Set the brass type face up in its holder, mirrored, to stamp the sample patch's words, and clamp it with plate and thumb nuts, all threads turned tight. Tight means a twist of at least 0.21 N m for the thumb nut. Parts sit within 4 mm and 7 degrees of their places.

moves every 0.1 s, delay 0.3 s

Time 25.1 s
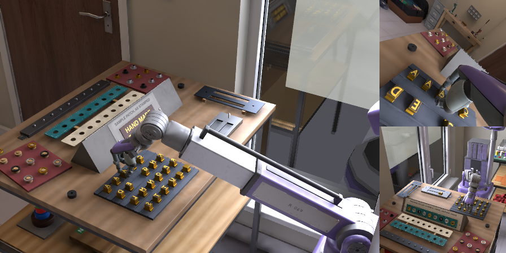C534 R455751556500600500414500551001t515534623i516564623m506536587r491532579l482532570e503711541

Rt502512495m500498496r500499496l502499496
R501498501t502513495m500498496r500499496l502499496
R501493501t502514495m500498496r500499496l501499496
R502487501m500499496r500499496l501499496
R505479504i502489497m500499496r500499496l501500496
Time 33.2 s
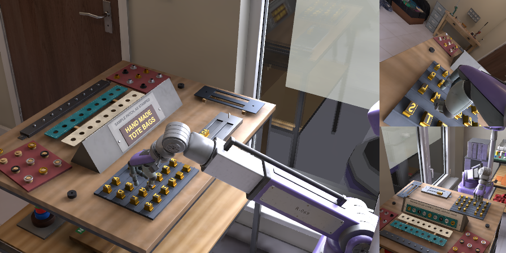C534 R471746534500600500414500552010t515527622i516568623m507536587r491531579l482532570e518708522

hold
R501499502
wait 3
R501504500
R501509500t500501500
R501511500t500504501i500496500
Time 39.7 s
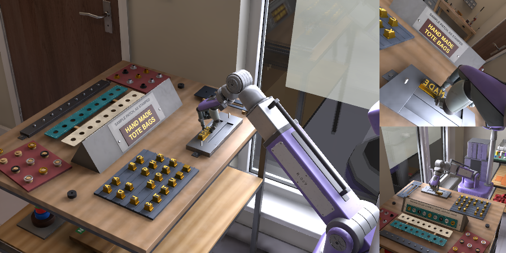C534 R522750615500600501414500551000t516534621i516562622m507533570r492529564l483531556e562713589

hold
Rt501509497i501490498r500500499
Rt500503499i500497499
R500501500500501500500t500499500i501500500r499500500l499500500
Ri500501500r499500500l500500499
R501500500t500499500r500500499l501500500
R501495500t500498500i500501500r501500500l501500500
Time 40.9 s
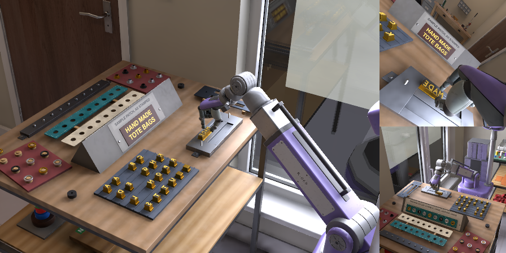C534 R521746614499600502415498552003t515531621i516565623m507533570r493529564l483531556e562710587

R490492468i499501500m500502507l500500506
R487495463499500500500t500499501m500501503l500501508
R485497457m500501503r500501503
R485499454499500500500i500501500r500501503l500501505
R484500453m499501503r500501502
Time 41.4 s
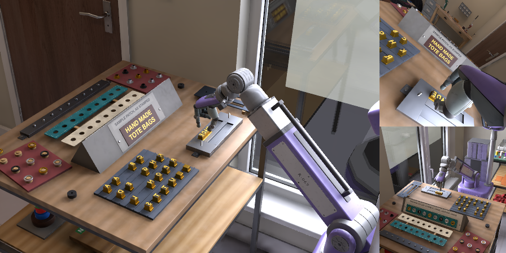C534 R516740600499600501414499551009t515527621i515568623m507534580r491530574l483531565e558705576

R484500453m499501503r500501501l500501502
R485501454499499500500m500501503l500501502
R486503458
R489507466m500501502
R492510476499500500500
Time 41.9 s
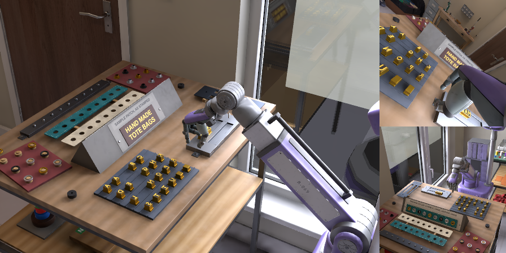C534 R507740575499600501414499551011t515526622i515569623m506536585r491531578l482532570e551706556

R496512486m500500501
R499511494499500500500
R500506499
hold
R501500501
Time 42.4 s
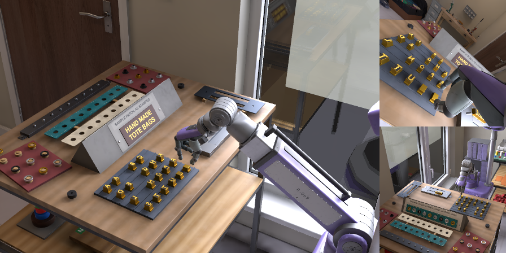C534 R503745564500600500414500551011t515526622i515569623m506536587r491532578l482532570e548710546

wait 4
R501499501
hold
hold
hold
R501504501
R501509501t500503499i500501500
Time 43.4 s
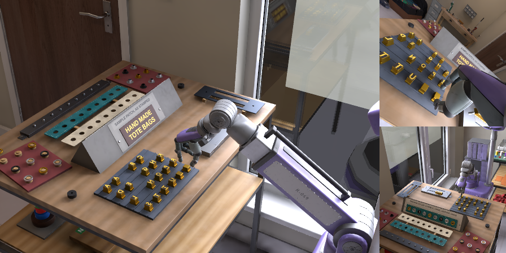C534 R503746564500600500414500551011t515526622i515569623m507536587r491532578l482532570e548711547

R501512501t500506500i500498500
R501512501
Rt500504500
R500501500t500505500i500497500
hold
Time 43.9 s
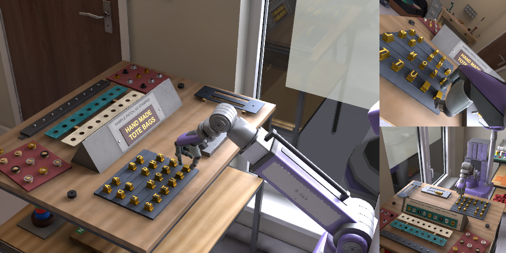C534 R503751564500600500414500551006t515531622i515567623m507536587r491532578l482532570e549715547

Rt500504500i500497500
Rt500499500i500496500
Rt500503499i500498500
Rt501509497i501493499m500499498r500499497l500500499
Rt502514495i502489498m500498496r500499496l501499496
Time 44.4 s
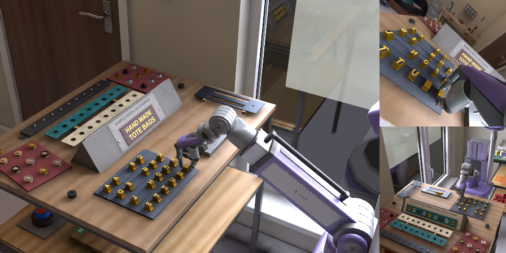C534 R503751564500600500414500551001t515534623i515565623m507536587r491532578l482532570e549715547

R501499501t502514494i502487497m500498496r500499496
R501494501t502515495i502487497m500498496r500499496l502499496
R501487502i502486497m500498496r500499496l502500496
R502480505m500499496r500499496l501500496
R504477509m500499496r500499496l501499496
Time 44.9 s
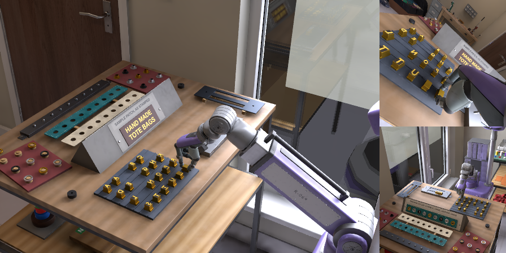C534 R503749564500600500414500551000t515536622i516564622m507534582r492530574l483531565e549714547

R507478516499500499500t502515494i501488497m500499496r500499496l500499496
R509482524499500498500m500499496r500499496l500500497
R511489532499500497500m500499496r500499496
R514494538499500497500m500499496r500500496l500501498
R516497544498500497500
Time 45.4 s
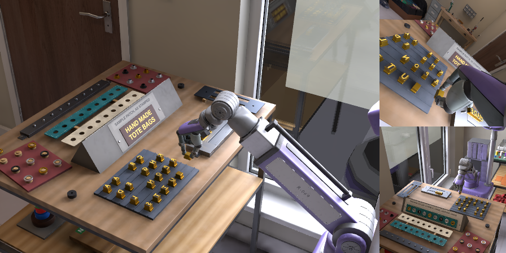C534 R506739572501600499414502551000t515535622i516562622m507532575r492529568l483530559e549705553

R517498548498500497500m500500497r500500497
R518499551498500496500
R518500551498500496500m500501498r500500497
R517501550499500496500
R517502548499501496500
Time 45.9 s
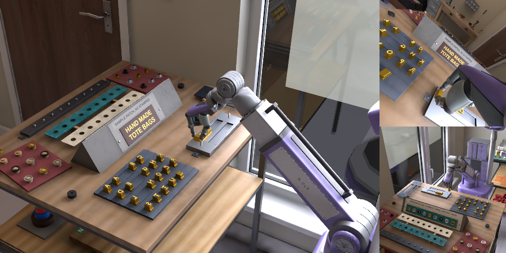C534 R514738594507600495414509551000t515535622i516562622m507532571r492528565l483531557e553701574

R515504542
R513507534
R508510520
R504510509
R502506503
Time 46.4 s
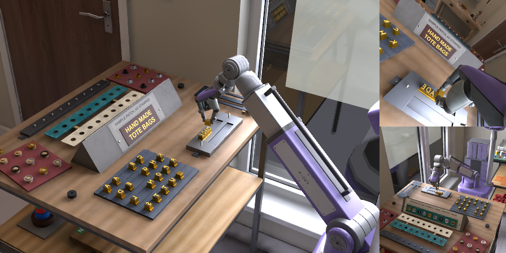C534 R523741618511599492415514551000t515535622i516562622m507532570r492528564l483531556e557701595

hold
hold
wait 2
R500499499
hold
hold
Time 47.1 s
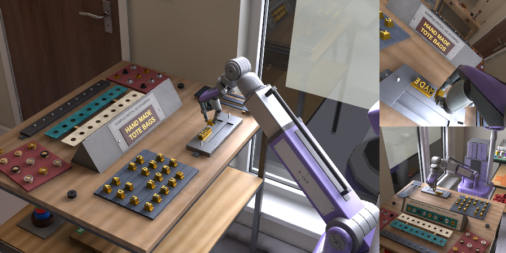C534 R524743619512599493415514551000t515535622i516562622m507532570r492528564l483531556e558704597

hold
R501503500500499501500
R502507499501499502500
R502509499
R501509499
R500508500
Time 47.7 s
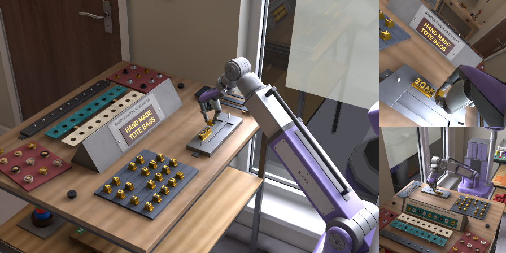C534 R524745619510599493415512551000t515535622i516562622m507532570r492528564l483531556e559706596

R500506500
R499503500
R499501500
R500501499502500503500
R502502498504500507500
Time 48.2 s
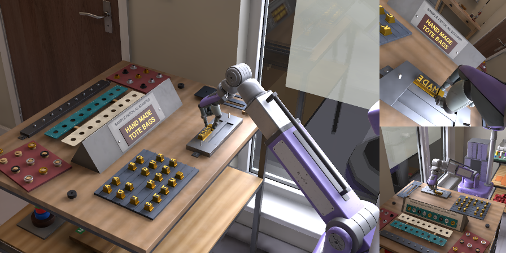C534 R524749619510599494415512551000t515535622i516562622m507532570r492528564l483531556e559709596

R503503498505500509500
R503503498504500508500
R502502499503500505500
R501502500
hold
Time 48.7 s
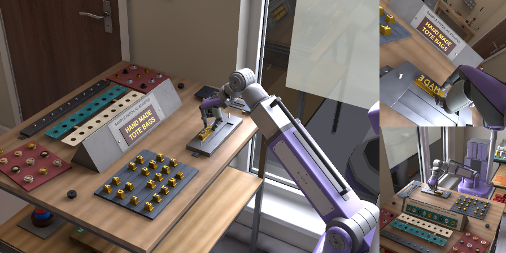C534 R524750619501600499414501551000t515535622i516563622m507532570r492528564l483531556e564713592

hold
R500502500500501500500t502508498i501494499r500500499
Rt499500500i500501500r500500499
Rt500499500r499500500
R500501500r499500500
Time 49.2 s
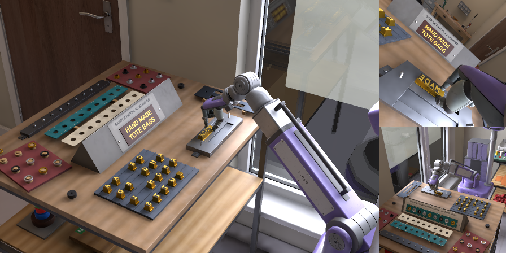C534 R524750618498600501414498551000t515535622i516563622m507532570r492528564l483531556e565714591

R500495500t501498500i500499500r500500499
R499488498i500501500r500500499
R495479492t500495500i499504500m500500501r501500500l500500501
R489476484t500493500m500502505r500501505l500500502
R479481473i500503500m500502507r500501506l499500507
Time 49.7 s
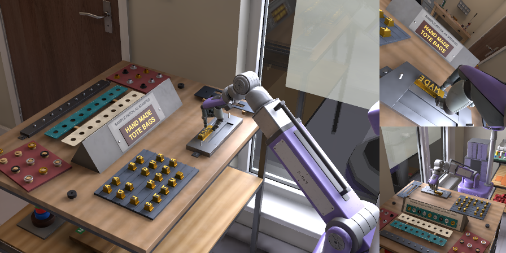C534 R523747618498600501414498552001t515533622i515565623m507532570r492528565l483531556e565712591

R472488464i500501500m500502512l500500510
R468494458499499499500r499502508l500501507
R467498456m500501504r499501503
R466499456m499501503r499501503l500501502
R466499455m499501503r500501503l500501502
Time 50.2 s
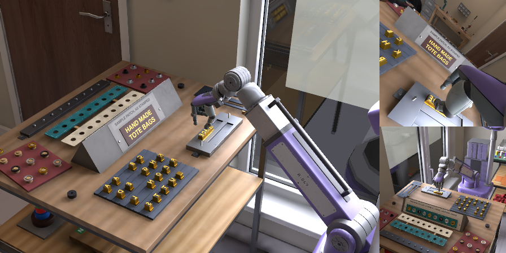C534 R510740601499600501414499551010t515527622i515569623m507535583r492530574l482532566e554705579

R466499456l500501502
R467499456499500500500m500501502l500500502
R467499456l500500503
R466499456
R466499456
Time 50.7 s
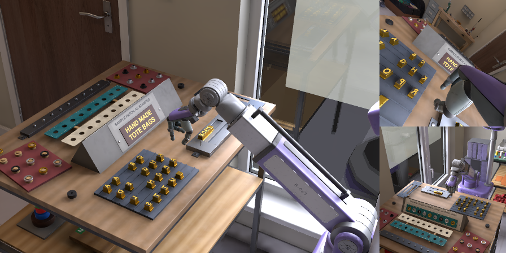C534 R493739579499600501414499551011t515527622i515569623m506536586r491531577l482533568e538704560

R466499456
R467499456499500500500l500500501
R467499456
R467500457
R467501457
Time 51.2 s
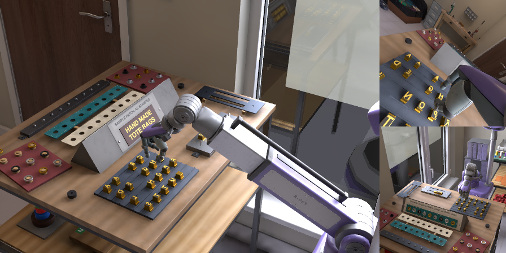C534 R472739553500600500414500551011t515527622i515569623m506536586r491531578l482532570e521703540

R470505460
R475509466
R484512479
R493512491
R499508498
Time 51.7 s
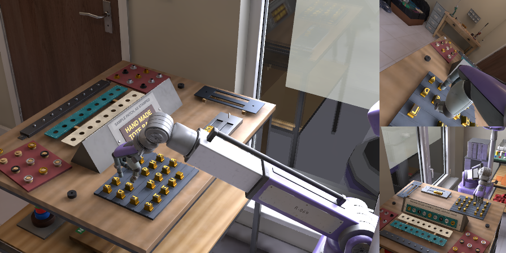C534 R456742532500600500414500551011t515527622i515569623m506536586r492532578l482532570e505704522

hold
hold
hold
hold
hold
R502498501
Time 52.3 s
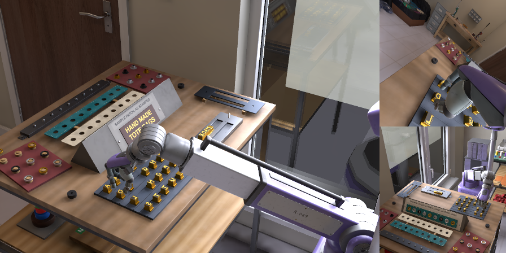C534 R455745531500600500414500551011t515527622i515569623m506536586r492532578l482532570e503707520

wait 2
R501499501
hold
R501500501
R501504500
R501509500t500501500i500499500
R501512500t500505500i500496499
R502511501i500495499
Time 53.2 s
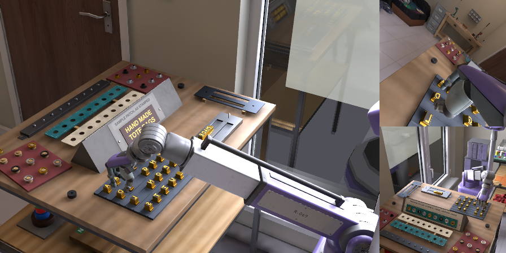C534 R455746531500600500414500551011t515527622i515569623m506536586r492532578l482532570e503707521

R502507501t500504500i500497500
Rt500504500i500501500
Rt500504500i500501500
Rt500504500i501497500
Rt500504500i500497500
